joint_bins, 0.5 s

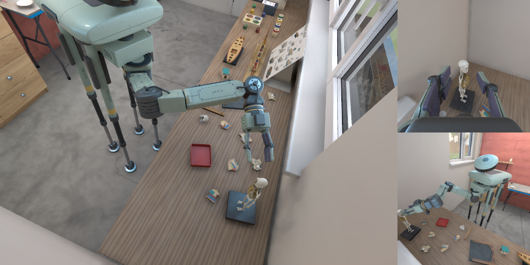R joints 34 114 -84 88 47 -99 87, 910 -27 1077, 69 -61 -39, -66 -75 0, 56. Torso joints 546. Base. Camera 955 -462 1682, -34 48 -81, 73 68 10

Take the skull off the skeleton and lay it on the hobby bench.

127 116 116 101 115 154 120 119 128 128 128 128
